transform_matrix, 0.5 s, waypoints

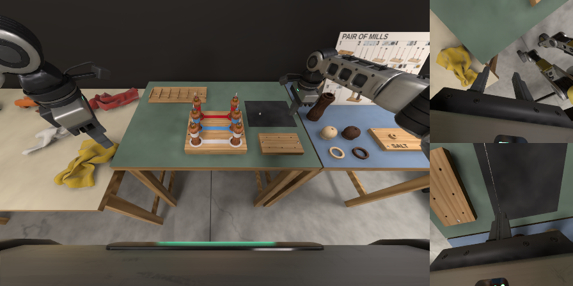R 571 -326 68, 0 0 -100, 100 1 0, 0. L 340 290 195, 0 0 -100, -76 -64 0, 50. Base. Head 0 55. Camera 112 0 490, 57 0 -82, 0 -100 0
right matrix: -0.009 1.000 -0.001 0.571 1.000 0.009 0.000 -0.326 0.000 -0.001 -1.000 0.068; gripper: 0.000
left matrix: 0.644 -0.765 -0.001 0.340 -0.765 -0.644 0.001 0.290 -0.001 0.000 -1.000 0.195; gripper: 0.050
base: 0.000 0.000 0.000
head: 0.001 0.959

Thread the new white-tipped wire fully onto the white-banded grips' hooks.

right matrix: -0.008 1.000 -0.004 0.496 1.000 0.008 0.002 -0.356 0.002 -0.004 -1.000 0.069
left matrix: 0.646 -0.764 0.000 0.340 -0.764 -0.646 0.003 0.290 -0.003 -0.002 -1.000 0.196
